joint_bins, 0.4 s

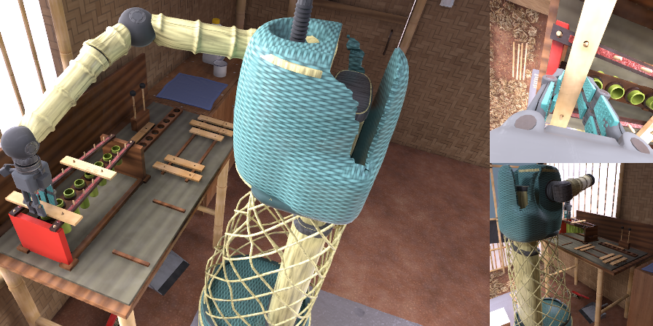R joints 101 -19 61 68 114 65 82, 662 407 213, -1 0 -100, -5 -100 0, 35. Torso joints 830. Base. Camera -58 1007 1084, 16 -75 -64, -95 -28 10

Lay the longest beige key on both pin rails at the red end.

128 128 128 128 129 128 129 116 128 128 128 128
